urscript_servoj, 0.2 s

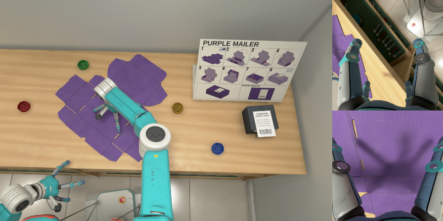R joints 62 22 -65 50 68 -77 39, 559 -169 860, 0 -1 -100, 100 -1 0, 126, tips 0 -105 99, 104 0 100, 0 104 100, -104 0 100. L joints -4 9 -39 126 14 -90 34, 277 52 873, 24 -41 -88, -95 10 -30, 126, tips 0 74 122, 74 0 122, 0 -74 122, -74 0 123. Torso joints 551. Base. Camera 175 -327 1845, 33 -5 -94, -14 -99 1
servoj([1.0904, 0.3769, -1.1325, 0.8653, 1.1823, -1.3427, 0.6731]) # right
rq_move(0) # right
set_thumb([0.000, -0.105, 0.099]) # right
set_index([0.104, 0.000, 0.100]) # right
set_middle([0.000, 0.104, 0.100]) # right
set_ring([-0.104, 0.000, 0.100]) # right
servoj([-0.0655, 0.1653, -0.6846, 2.1960, 0.2476, -1.5680, 0.5900]) # left
rq_move(0) # left
set_thumb([0.000, 0.074, 0.122]) # left
set_index([0.074, 0.000, 0.122]) # left
set_middle([0.000, -0.074, 0.122]) # left
set_ring([-0.074, 0.000, 0.123]) # left
set_torso([0.551])
set_base([0.000, 0.000, 0.0000])

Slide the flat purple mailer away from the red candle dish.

servoj([1.0712, 0.3174, -1.1373, 0.7551, 1.1673, -1.2875, 0.6253]) # right
set_index([0.105, 0.000, 0.099]) # right
set_middle([0.000, 0.105, 0.099]) # right
set_ring([-0.105, 0.000, 0.099]) # right
servoj([-0.0656, 0.1659, -0.6838, 2.1961, 0.2487, -1.5672, 0.5896]) # left
set_base([0.000, 0.000, 0.0001])
